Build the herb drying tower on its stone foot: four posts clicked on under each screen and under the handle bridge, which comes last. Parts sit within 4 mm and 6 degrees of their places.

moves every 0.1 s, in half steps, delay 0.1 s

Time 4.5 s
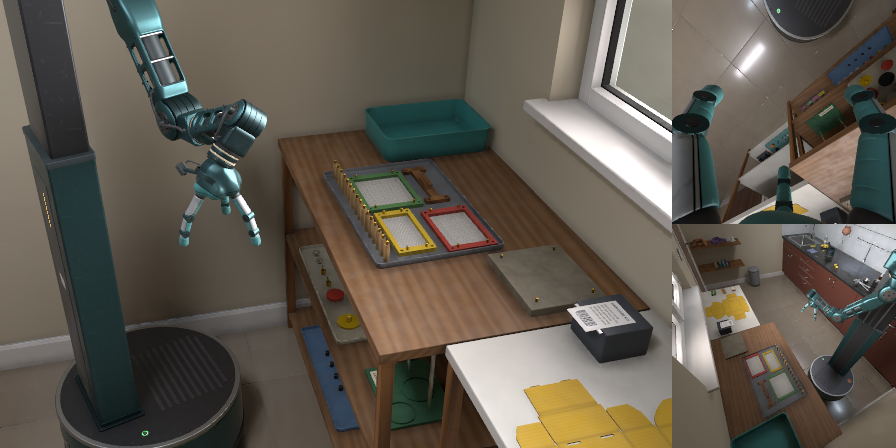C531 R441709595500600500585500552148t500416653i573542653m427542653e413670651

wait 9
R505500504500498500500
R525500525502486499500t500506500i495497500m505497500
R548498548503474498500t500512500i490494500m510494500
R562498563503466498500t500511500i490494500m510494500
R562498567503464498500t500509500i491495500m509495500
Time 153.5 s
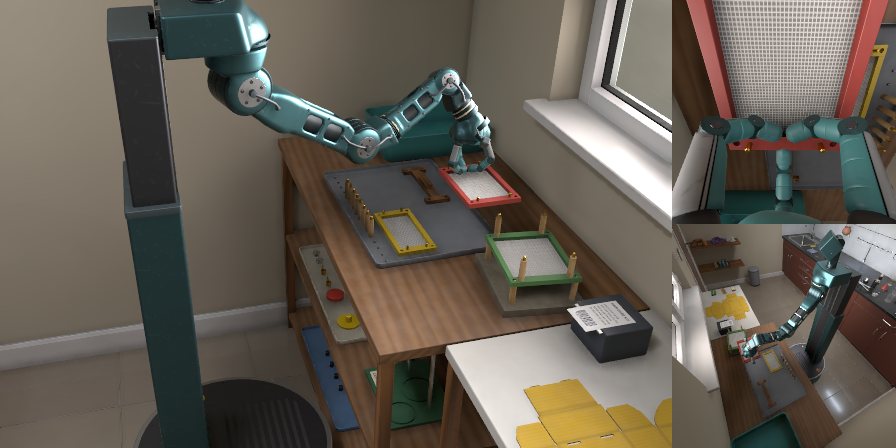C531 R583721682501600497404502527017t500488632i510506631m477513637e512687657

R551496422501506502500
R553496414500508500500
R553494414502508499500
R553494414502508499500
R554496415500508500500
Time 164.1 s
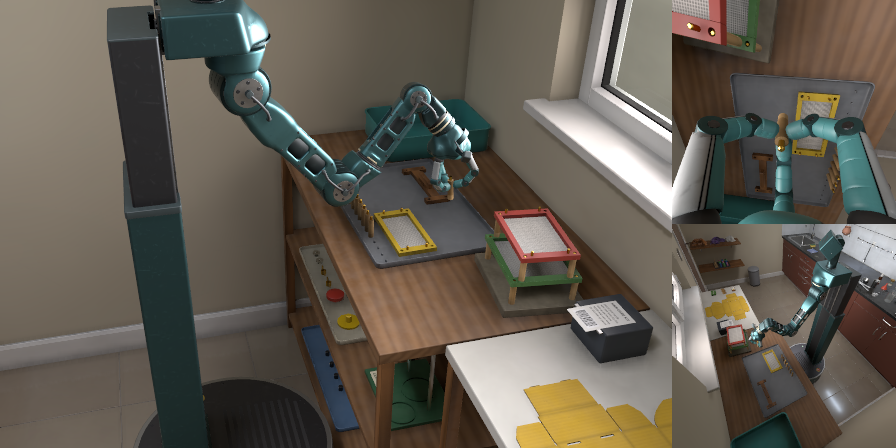C531 R570717654510599498402511519009t500485636i510506636m490506636e500706641

R575480423499506494500
R574480422499506494500
R576482421499506494500
R576484421499506494500
R576486421499506494500
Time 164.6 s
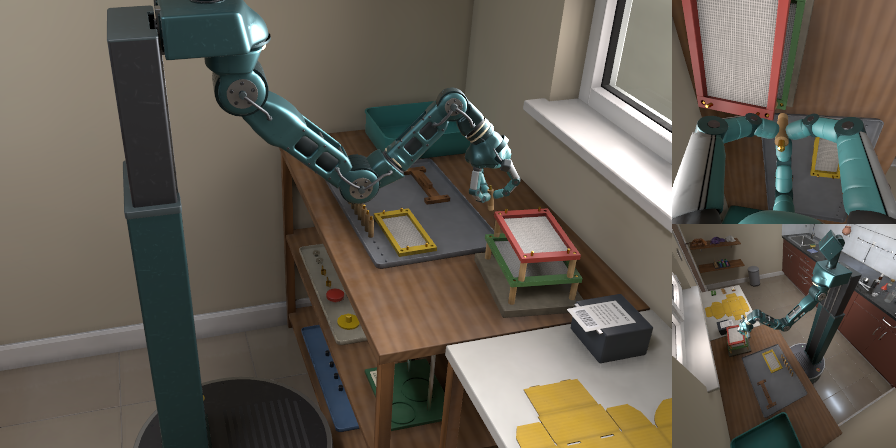C531 R590712633515599496404515524009t500485636i510506636m490506636e512699631

R576488421499506494500
R576488421
R576490421500504496500
R576490421500504496500
R570494427500504496500
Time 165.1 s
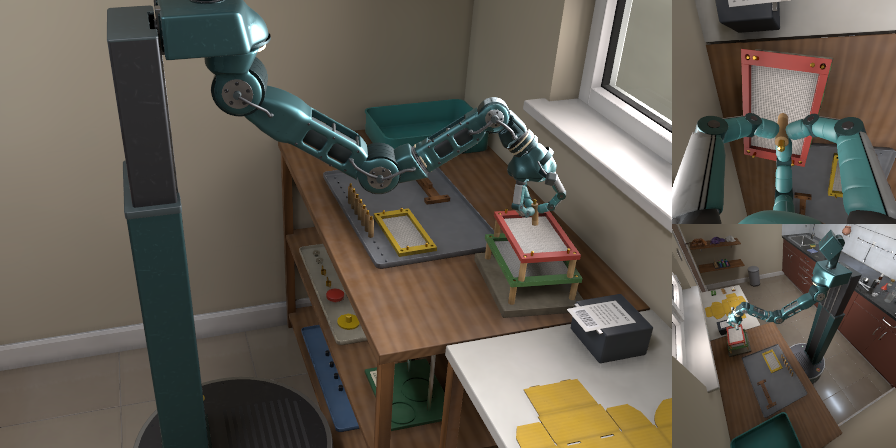C531 R610710611517598494406518529009t500485636i510506636m490506636e523687621

R560496437
R546506453498502497500
R532516468
R518518484
hold
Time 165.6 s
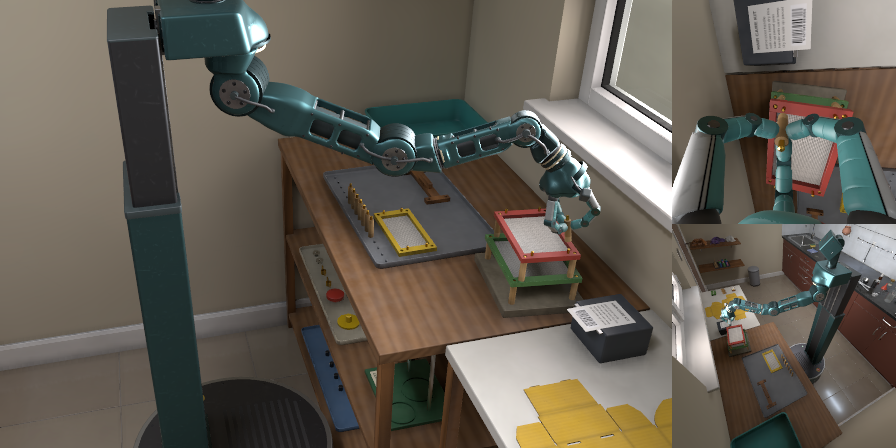C531 R623711598518598493407520530009t500485636i510506636m490506636e531672613

hold
hold
hold
R501512502t500503498i494497496
R501524502m506497496
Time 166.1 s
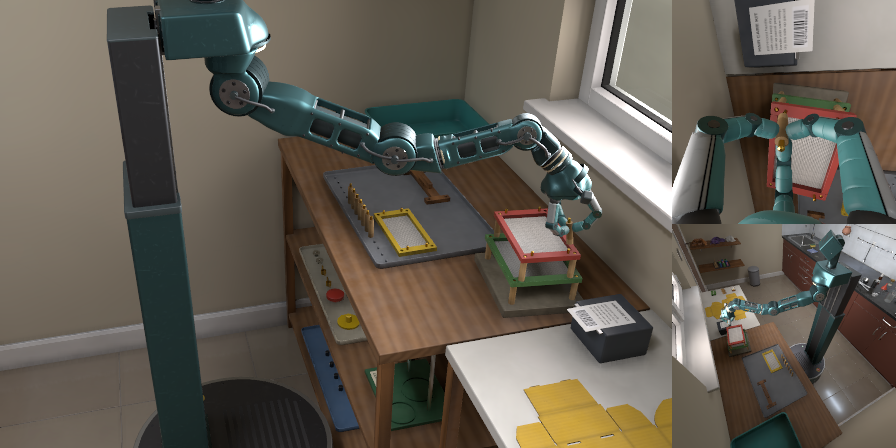C531 R623712597519598493407520530009t500485636i510506636m490506636e531671612

R501526502t500503499i494497497
R500516500
R500508500i495497497
R500504500
R502502499
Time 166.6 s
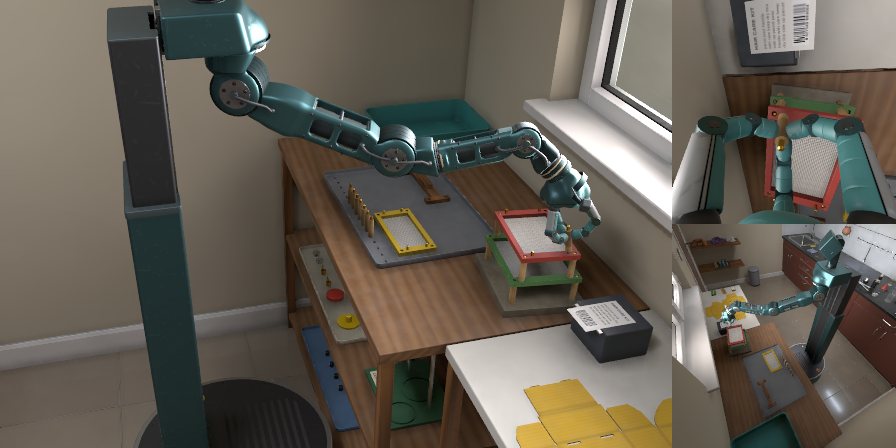C531 R623716597519598493407520530009t500485636i510506636m490506636e531672612

R504500500
R506502499t500503498
R506502499
R503504498
R503508498
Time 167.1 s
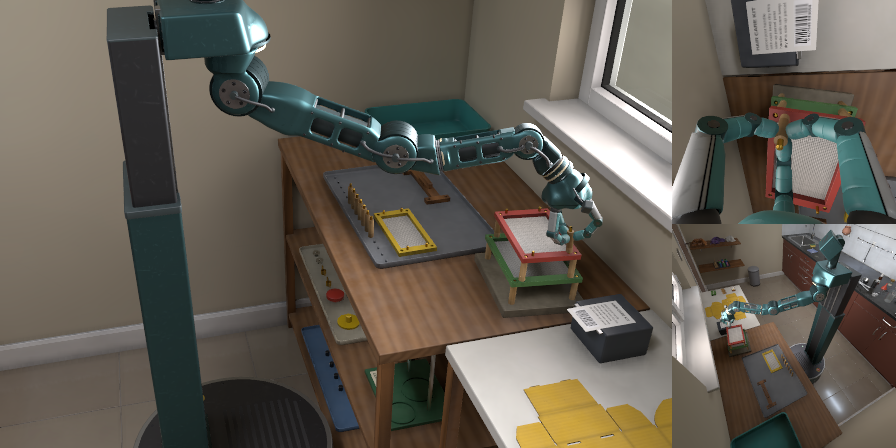C531 R624717597519598493407520530010t500484636i510506636m490506636e532670612

hold
hold
hold
R503504498t500508495i489494492m511494492
R506508499t500515489i481489483m519489483
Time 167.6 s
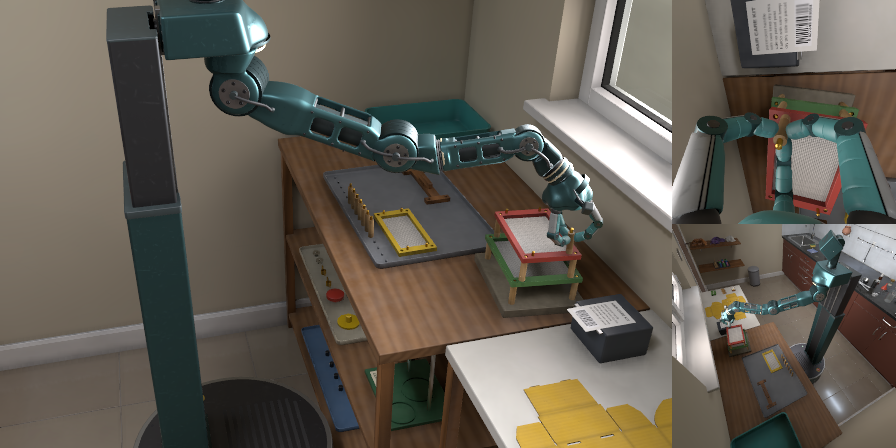C531 R625718597519598493407520530010t500484636i510506636m490506636e532670612

Rt500519484i476486475m524486475
R503510498
R508516498t500518485
R510524496
R510530496i476486476m524486476
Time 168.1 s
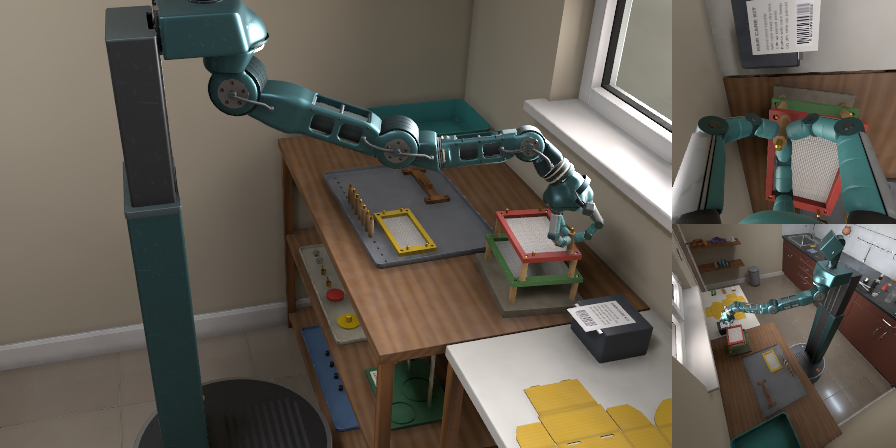C531 R625718597519598493407520530009t500485636i510506635m490506635e533667612

R510536496
R511536495500500500500
hold
hold
R510532496
R508520498
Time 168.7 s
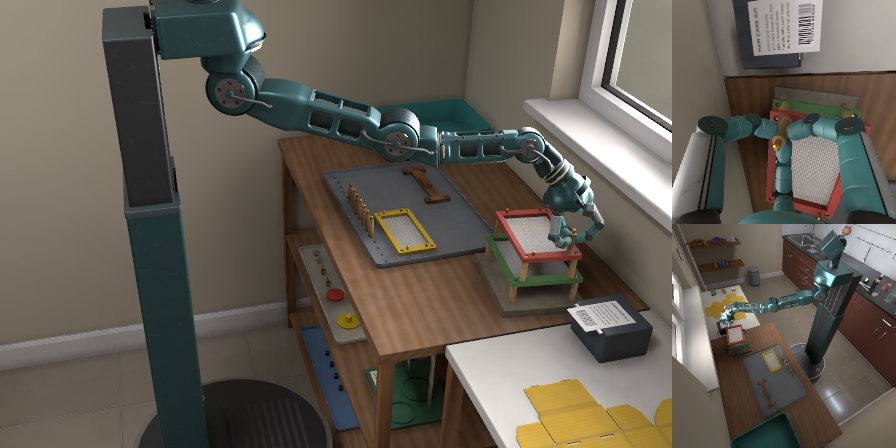C531 R626718597520598493407521530010t500485636i511506634m490506634e534664612

R503510498
R503508498
R503508498
hold
hold
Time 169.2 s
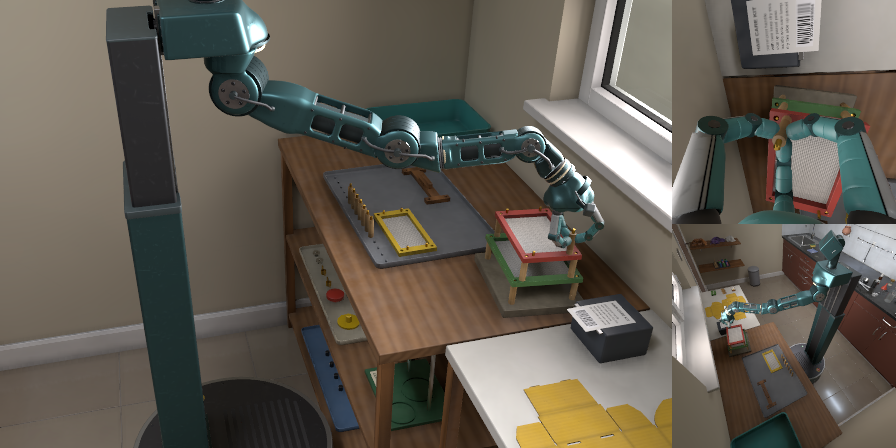C531 R625718597519598493407520530010t500485636i510506635m490506635e533667612

R503504498t500516488i479488482m521488482
R502500499t500512491i483490486m517490486
R502498499t500509493i487492490m514492490
R502496499t500508494i489493492m511493492
Rt500506496i490494494m510494494
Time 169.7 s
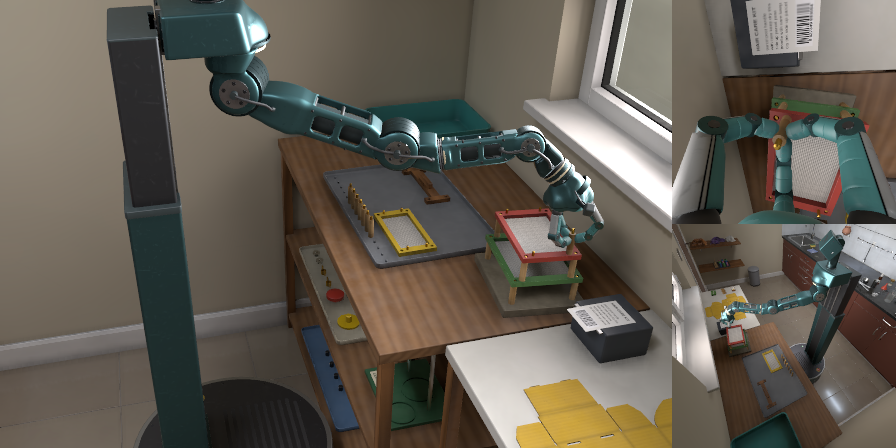C531 R625718597519598493407520530010t500485636i510506635m490506635e532668612

R503496498t500506496i492495494m509495494
Rt500505496i492495495m508495495
Rt500505496i493496495m507496495
Rt500504498i495497497m505497497
R502500499t500501499i498499499m502499499
R502504499t500499500i501500500m499500500
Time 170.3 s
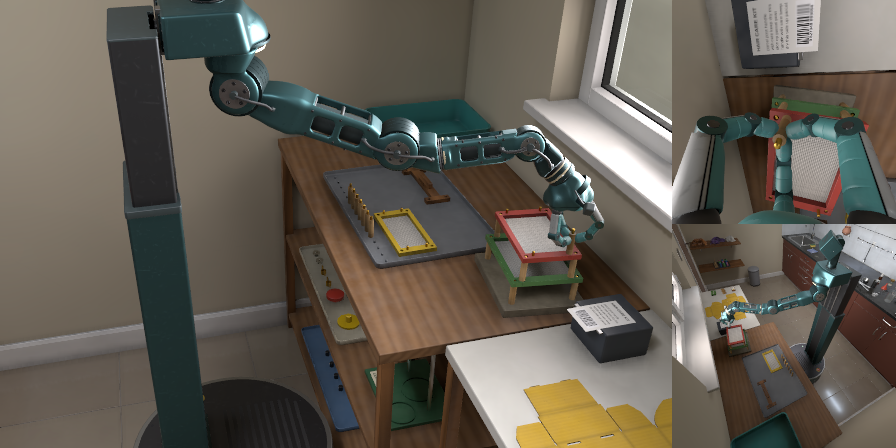C531 R625718597519598493407520530010t500484637i510506636m490506636e532668612

Ri501501500m499501500
R500498500t500498500i502501500m498501500
R500478500t500497500i502501500m498501500
R498456504t500495500i506504500m494504500
R488448515i507504500m493504500
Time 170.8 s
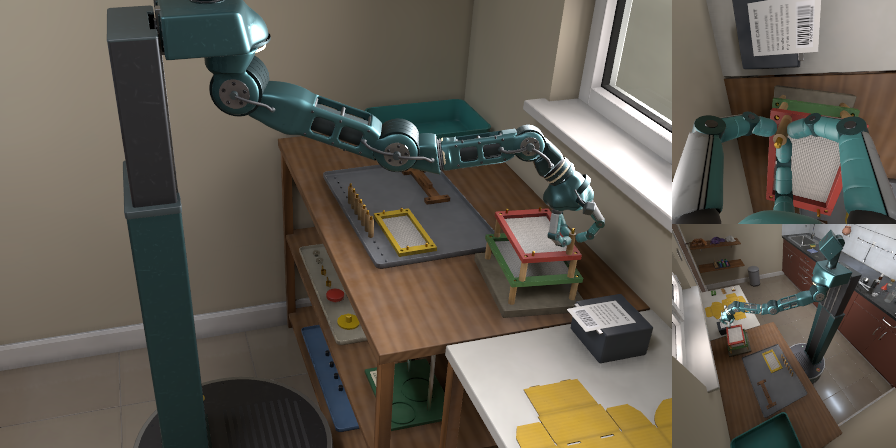C531 R625716597519598493407521530015t500481637i512507636m488507636e532669612

R471460529
R451478546501498502500
R435494563500496504500t500500499
R426510574500494504500
R423520578500494504500
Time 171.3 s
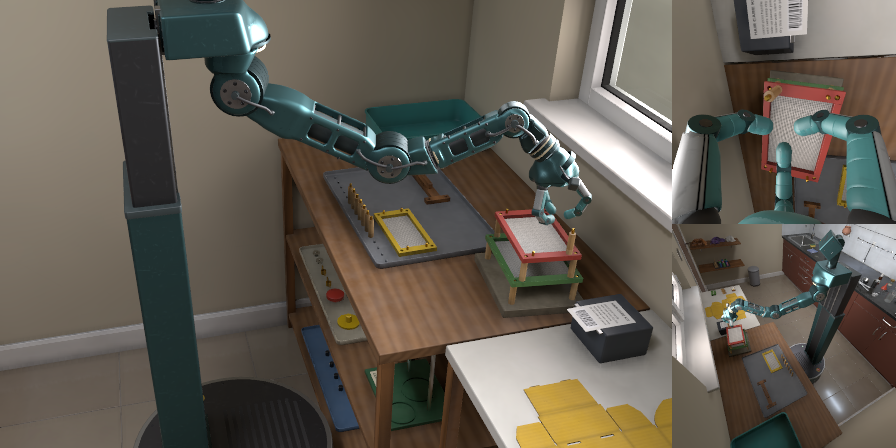C531 R616708606519598494406520529028t500477637i519511636m481511636e527680617

R423526578501494506500
R423526578501494506500
R423526578501494506500
R423526578501494506500
R423526578501492506500
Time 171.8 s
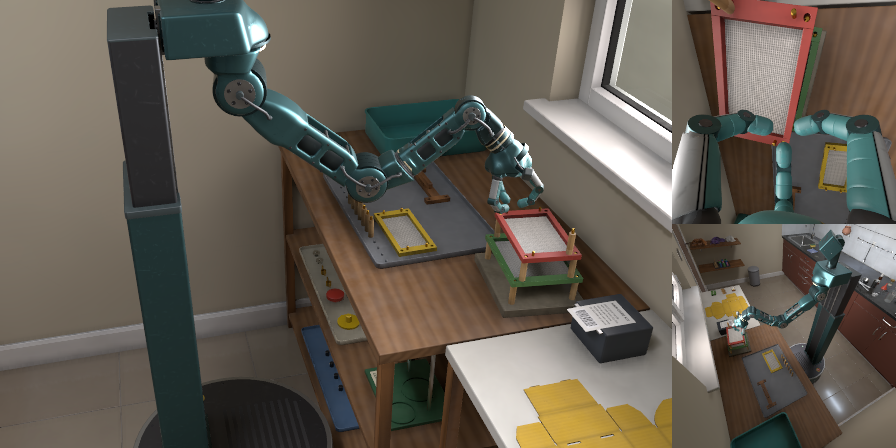C531 R596713626516599495404517524028t500478636i519511636m481511636e515696627

R422526576501492506500
R424524575501492506500
R425524577501492506500
R425524577501492506500
R423526578501492506500
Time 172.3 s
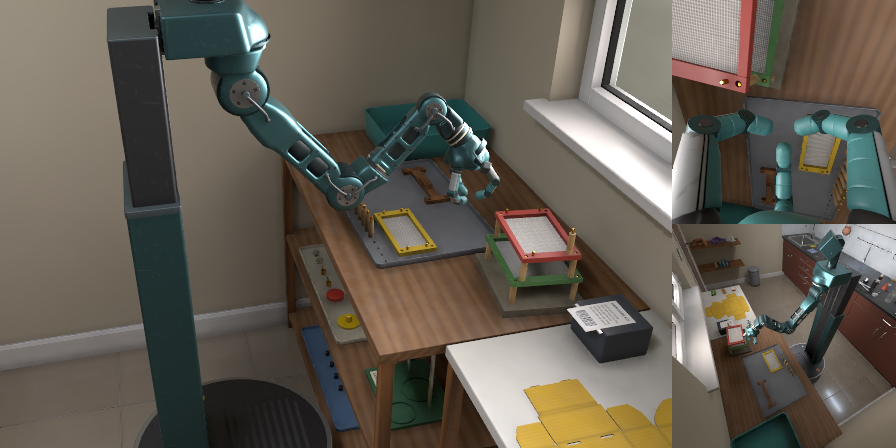C531 R576720647513599497402513517028t500478636i519511636m481511636e503706636

R424524575501492506500
R424524575500492507500
R424524575500492507500
R423526578501492506500
R423524578500492504500
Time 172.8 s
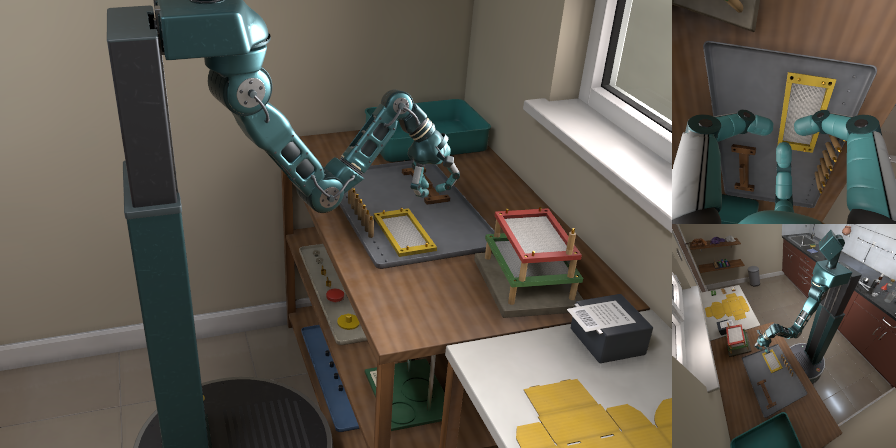C531 R556726667508600498401508510028t500478636i519511636m481511636e490712643

R424524575500492504500
R424524575500492504500
R424524575501492506500
R425524577501494506500
R425524577500494504500
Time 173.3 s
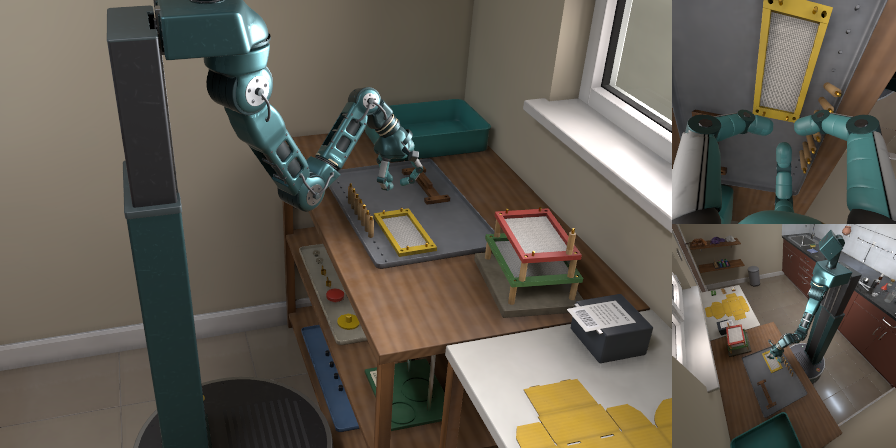C531 R536733688504600499400504503028t500478636i519511636m481511636e479715649

R425526577500494504500
R426526574500494504500
R433526567
R445526555501498502500
R462528537501498502500
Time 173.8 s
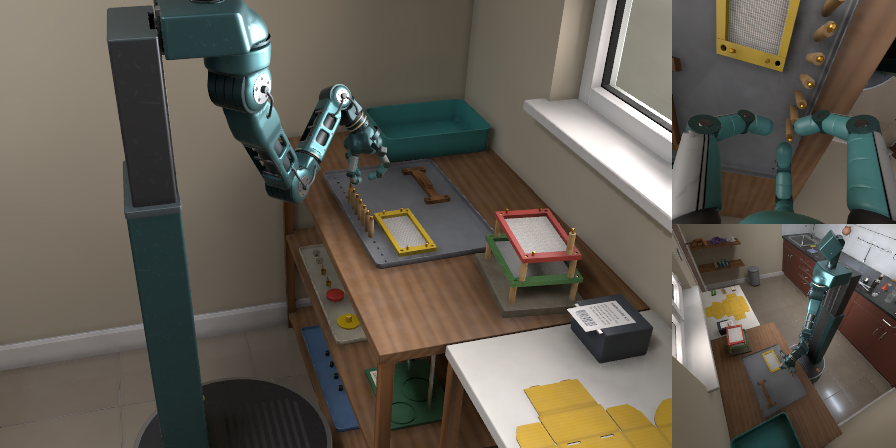C531 R516740707501600499400501498028t500478636i519511636m481511636e471714656

R477528524501498502500
R490518511
R497506502
hold
hold
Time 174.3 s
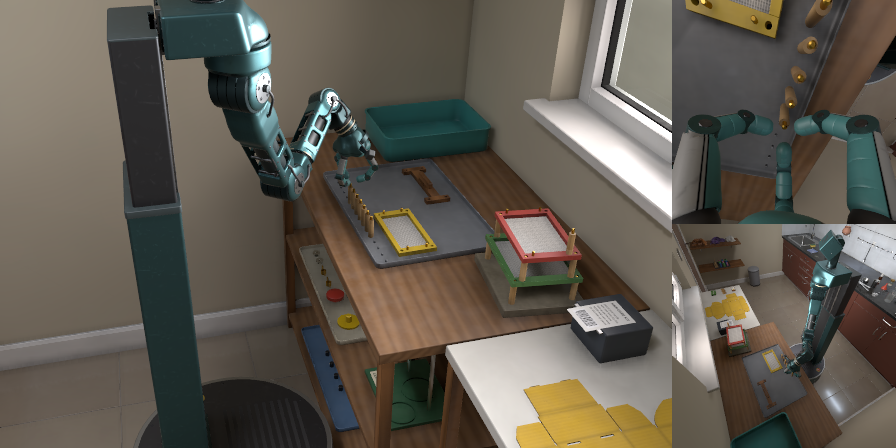C531 R510745713500600499400500497028t500478636i519511636m481511636e469714658

R499520498t500503500i498499500m502499500
R499540498t500505500i496498500m504498500
R498542501
R500532500t500504500i496498500m504498500
R500518500t500504500i496498500m504498500
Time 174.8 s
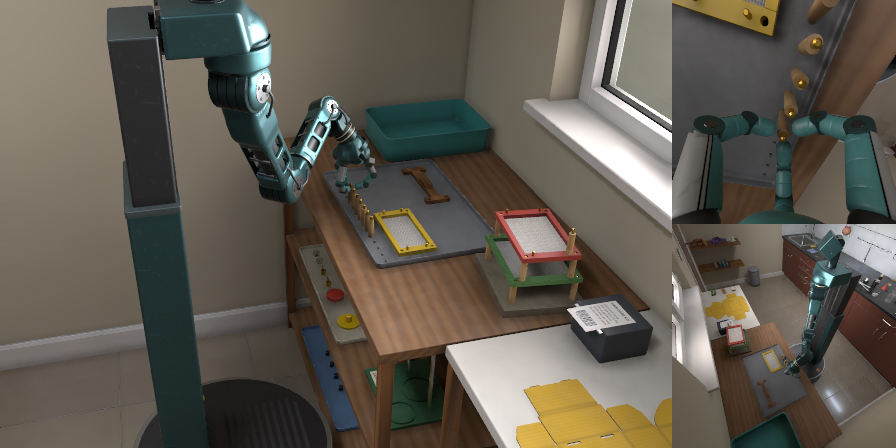C531 R510751713500600499400500497021t500482636i516509636m484509636e468715656

Ri496498500m504498500
R500500500t500504500i496498500m504498500
R500498500t500504500i496498500m504498500
R500488500t500499500i499500500m501500500
R502472499t500501498i497498497m503498497
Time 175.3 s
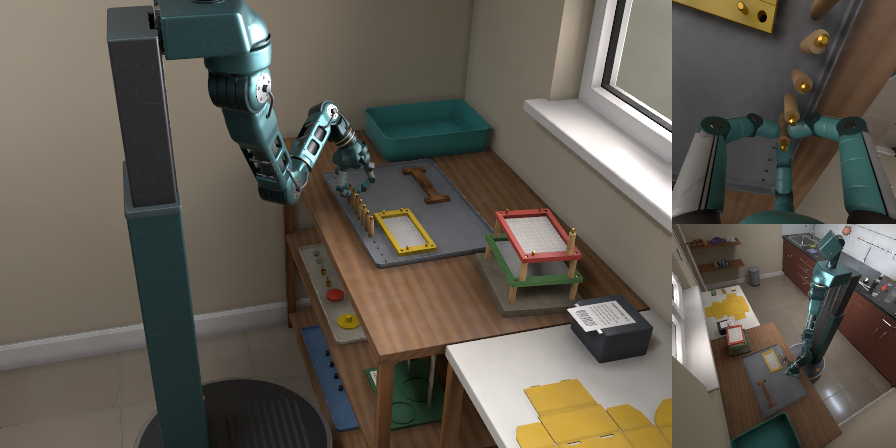C531 R510753713500600500400500497011t500486637i512507637m488507637e468715655

R509444495t500503497i495497495m506497495
R517424490t500505497i493496495m507496495
R526424484i494497496
R533434477
R552452466499502498500
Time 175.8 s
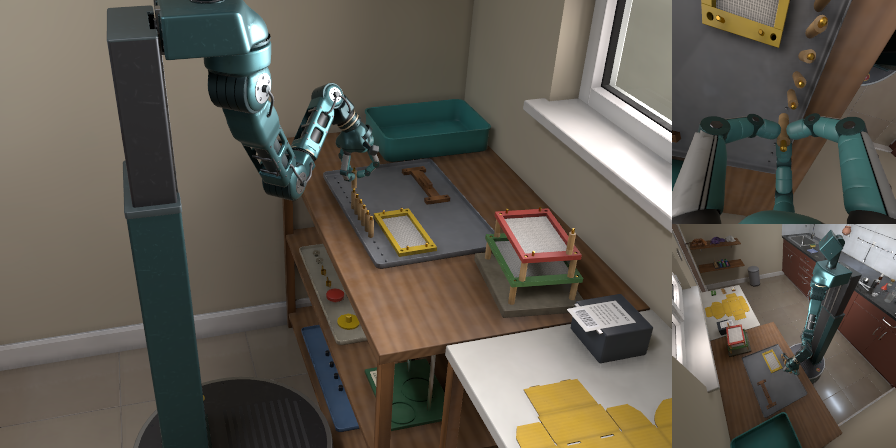C531 R513739711500600500400500497009t500487636i511506635m489506636e471713658

R572468453499504498500
R586478445
R591478442499504498500
R593478441500504496500
R591476442500504496500
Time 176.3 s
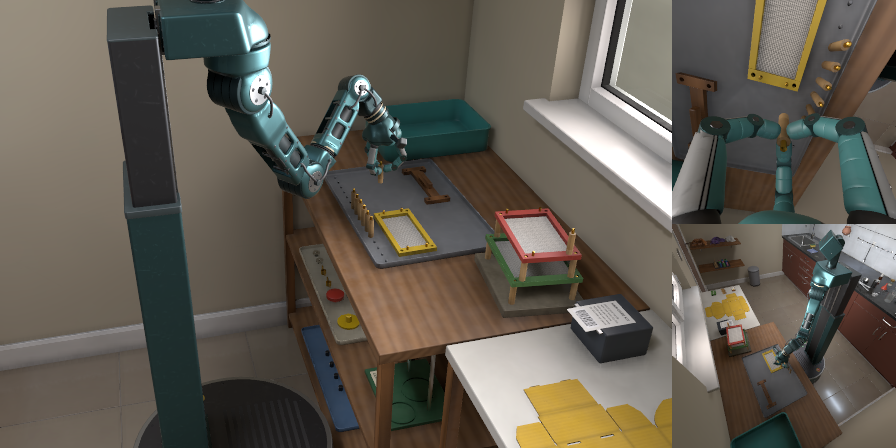C531 R532730699501600500400501499009t500487636i511506635m489506636e481711657

R591476442501504497500
R590476440501506497500
R593476441500506496500
R591478442500506496500
R591476442500504496500
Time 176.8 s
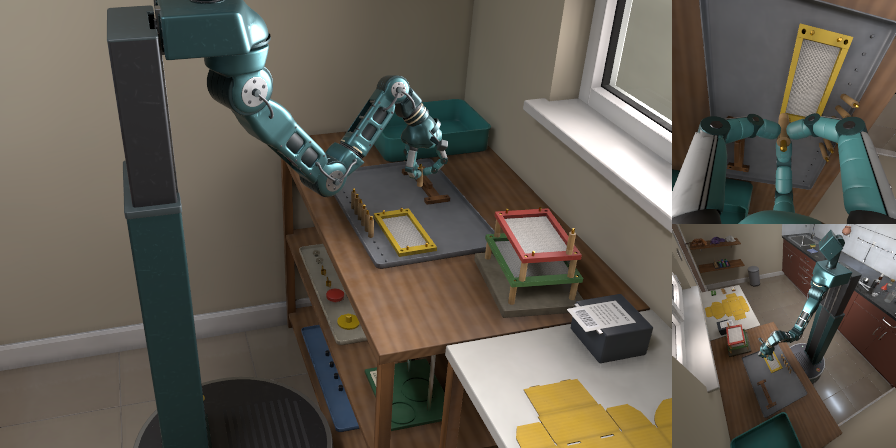C531 R556724683504600500400504504009t500487636i511506635m489506636e494706652

R590476440500504496500
R590476440500506496500
R593476441500506496500
R593476441500504496500
R591476442500504496500
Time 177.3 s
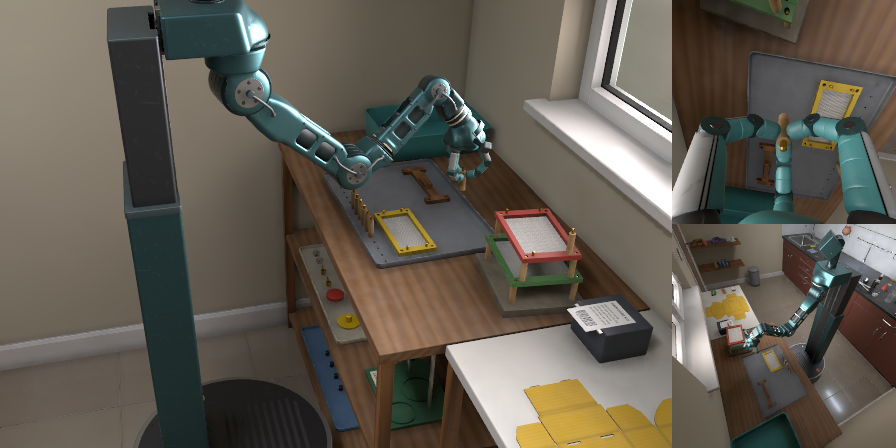C531 R580717667506600499401506509009t500487636i511506635m489506636e509697646

R591476442500506496500
R591476442
R589478443500504496500
R588480444
R576486451500502496500
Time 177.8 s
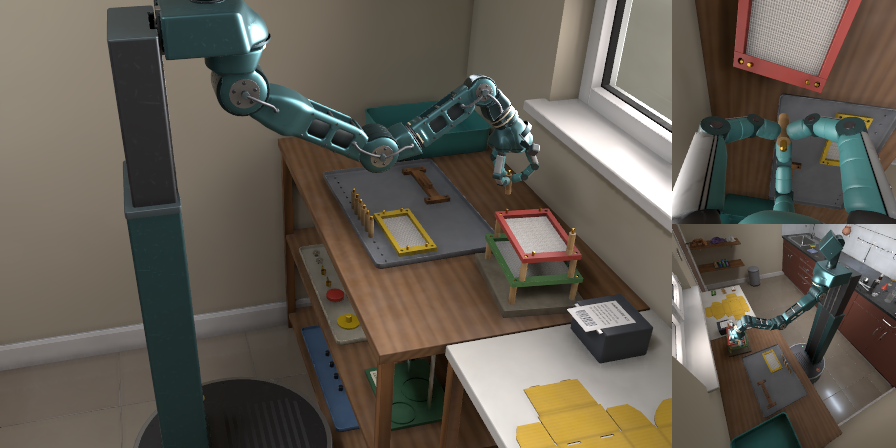C531 R604711651508600498401509512009t500487636i511506635m489506636e524682639

R560492461501502497500
R539504476
R524512485
R511512495
R504506500
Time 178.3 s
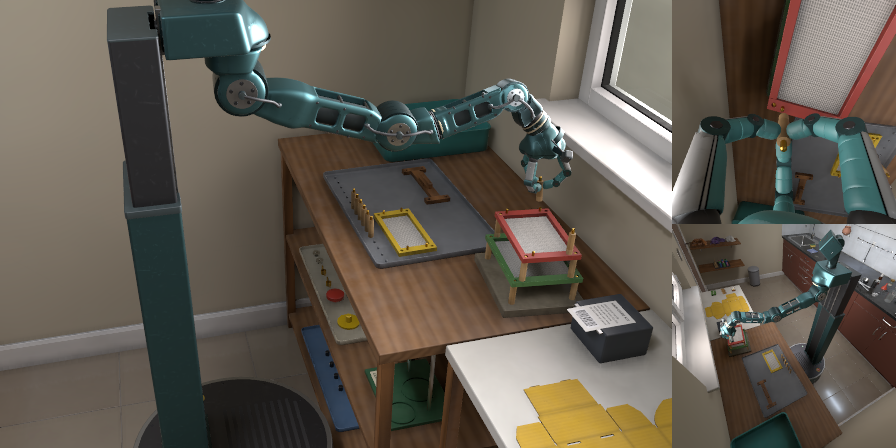C531 R618711642509600498401509514009t500487636i511506635m489506636e532667634

hold
R498500501499500498500
hold
hold
R500510500
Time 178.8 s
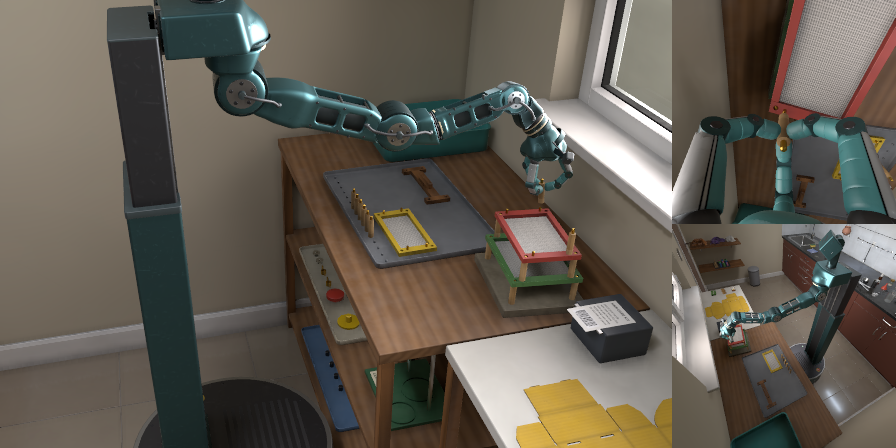C531 R619712642510599498402511514009t500487636i511506635m489506636e532668634

R501520502t500503498i496497497m505497496
R500522500i496497497m504497497
R502518499m504497497
R502512499t500502498i496497498m504497497
R504504500i497497498m504497497
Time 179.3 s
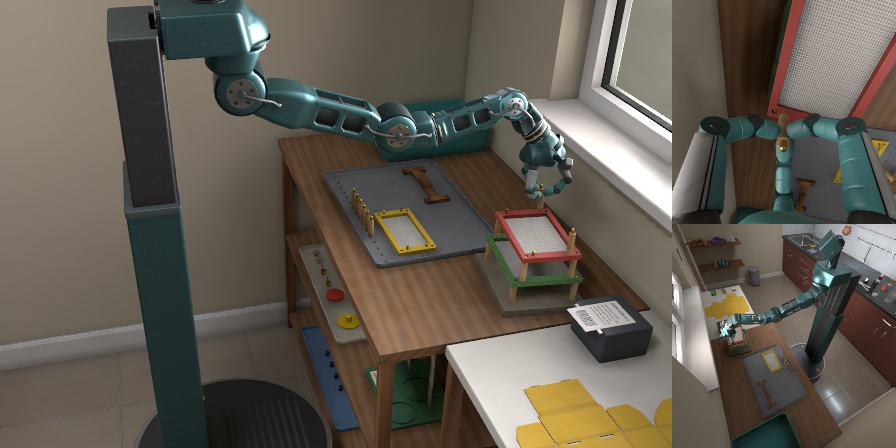C531 R619716642510599498401510514009t500487635i511506635m489506636e531669634

R504504500i497497498m504497497
R504506500m504497497
R503506498i497497498
hold
hold
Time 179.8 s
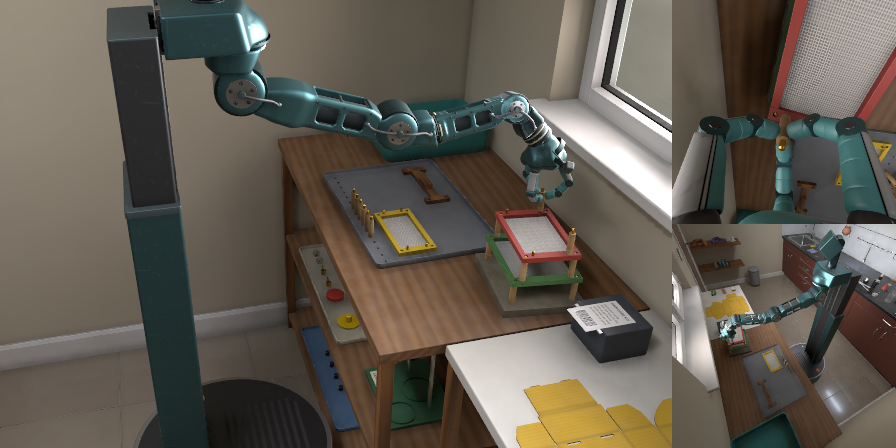C531 R620717641510599498402511514010t500486636i511506636m489506636e532667634

hold
R501504502t500508495i491493492m510494492
R503506501t500514490i483489484m518489484
Rt500518485i477486477m523486477
R502508499t500517486m523486477
R504514500i477486477m523486477
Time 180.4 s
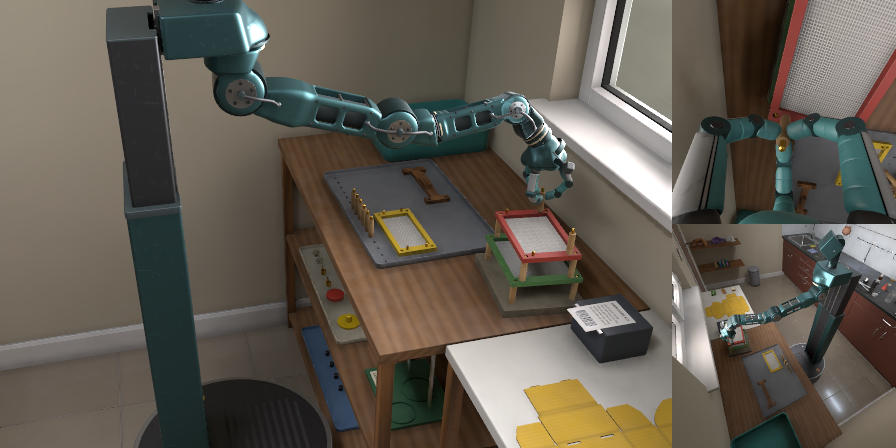C531 R620717641510599498401510514009t500488635i511506635m489506635e532666634

R506520499m523486477
R506528499i477486478m523486477
R506534499i477486478
R509534499
hold
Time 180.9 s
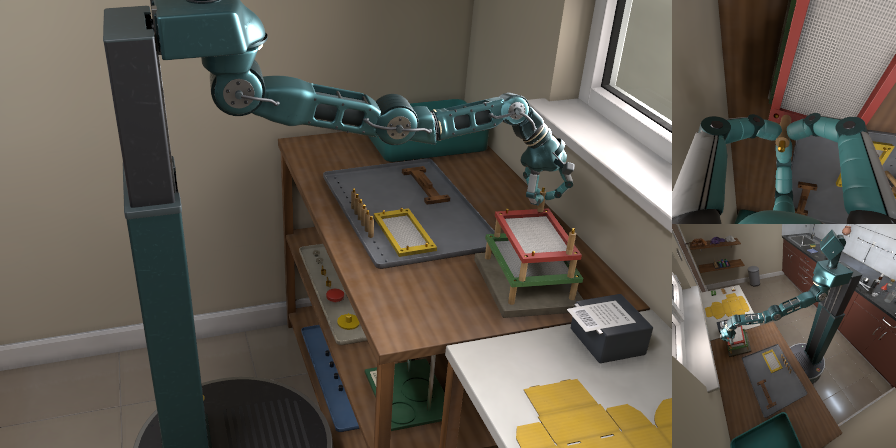C531 R620718642511599498402511514009t500488635i511507634m489507634e533664634

hold
hold
R504520500
R502508499
R503506501
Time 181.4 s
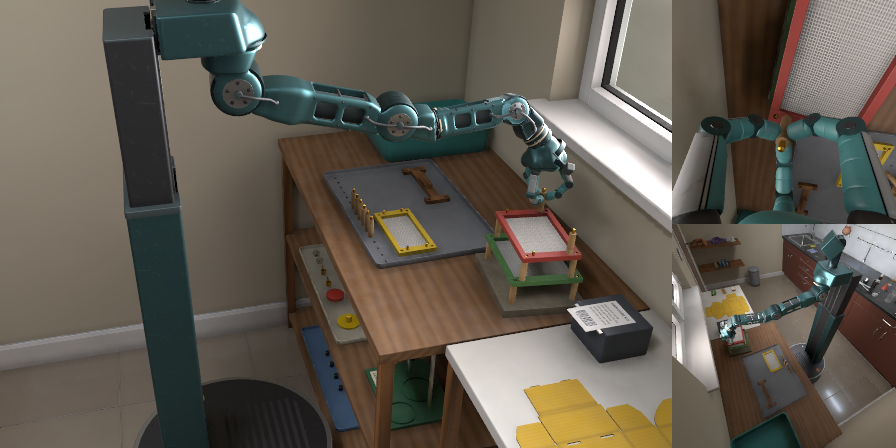C531 R620718641511599498402511514009t500488635i511507634m489507634e533664634

hold
hold
hold
hold
R503502501t500516487i478487479m522487479
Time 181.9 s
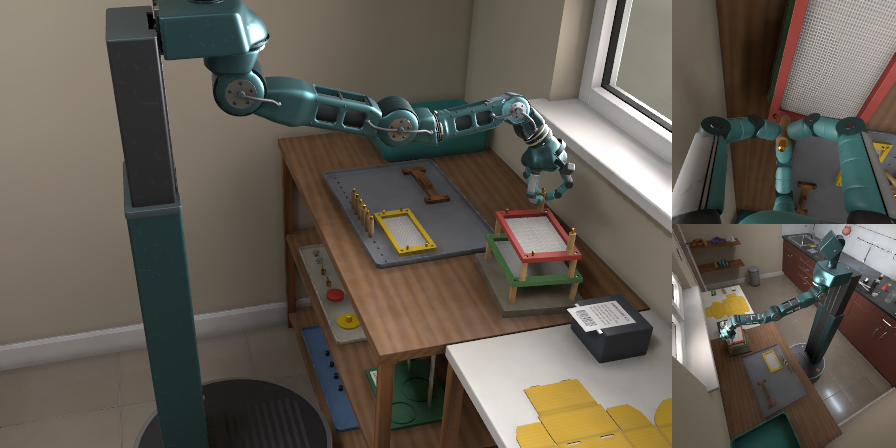C531 R620718641510599498401510514009t500488635i511506635m489507635e532665634

R502498499t500512491i481489485m518489485
R503496501t500509493i486492489m514492489
R503494501t500507495i489493492m511493492
Rt500505496i491494493m509494493
R503494501t500504497i492495494m508495494
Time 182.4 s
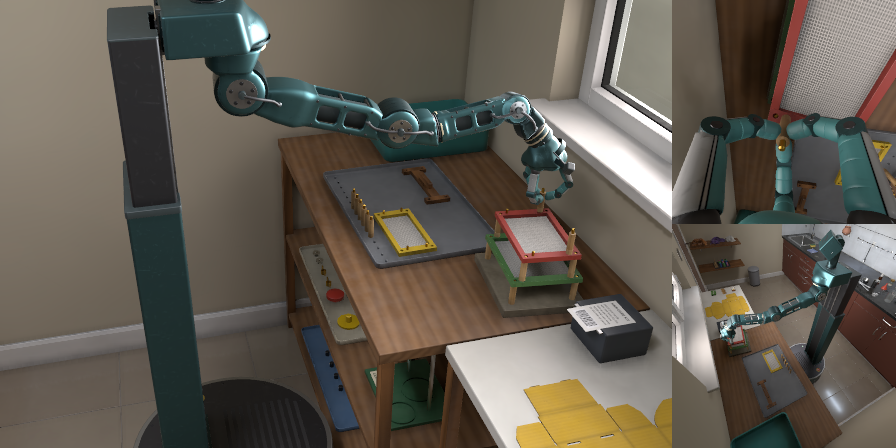C531 R620717641510600498401510514009t500487635i511506635m489506635e532666634

Ri493496495m507496495
Rt500504498i494496496m506496496
Rt500503498i495497497m504497497
R500502500t500501499i498499499m502499499
R500504500t500500499i501500500m499500500
Rt500499500i501501500
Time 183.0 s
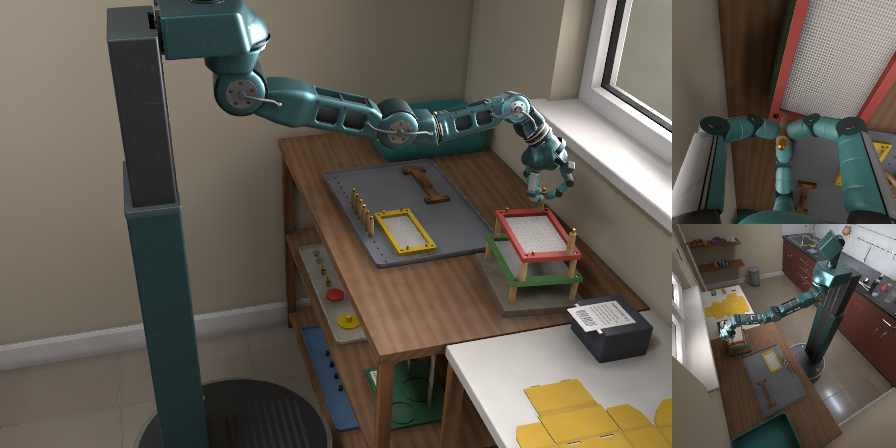C531 R620717641510599498402511514010t500486636i511506636m489507636e532666634

R500500500t500498500i502501500m498501500
R500478500t500497500i502501500m498501500
R497456502t500494500i505503500m495503500
R486452508t500494500i506503500m494503500
R472462515
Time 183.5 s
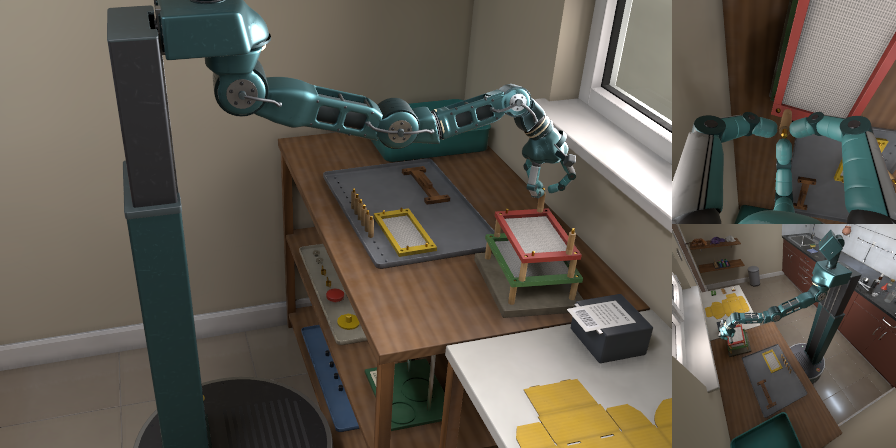C531 R620711642511599498402511514020t500481636i515509636m485509636e532666634

R450478529501498502500
R429490541
R415508550500498504500
R409524554500496504500
R407532555500496504500
